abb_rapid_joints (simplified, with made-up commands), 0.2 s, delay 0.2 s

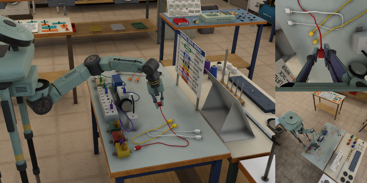R joints -31 112 87 71 -96 -93 -125, 874 -52 150, 25 10 -96, -97 12 -23, 18. Torso joints 581. Base. Camera 513 -1520 1060, 14 86 -49, 99 -15 1
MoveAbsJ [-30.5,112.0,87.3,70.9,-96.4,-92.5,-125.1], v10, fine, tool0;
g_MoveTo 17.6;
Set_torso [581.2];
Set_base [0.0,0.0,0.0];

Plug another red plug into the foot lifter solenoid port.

MoveAbsJ [-33.8,110.4,79.9,77.0,-87.7,-92.5,-112.7], v150, fine, tool0;
g_MoveTo 8.2;
Set_torso [582.9];
